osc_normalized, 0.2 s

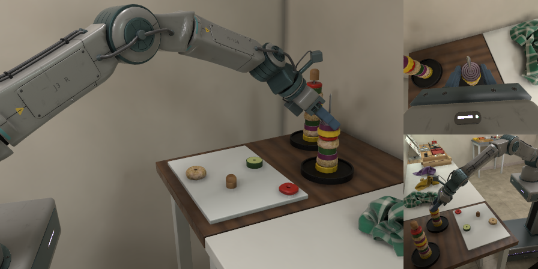R 814 336 145, 71 -1 -70, 0 -100 1, 47. Camera 395 -552 494, 11 93 -36, 99 -14 -6

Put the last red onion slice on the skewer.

[0.001, 0.000, -0.002, 0.006, 0.001, 0.000, -0.25]
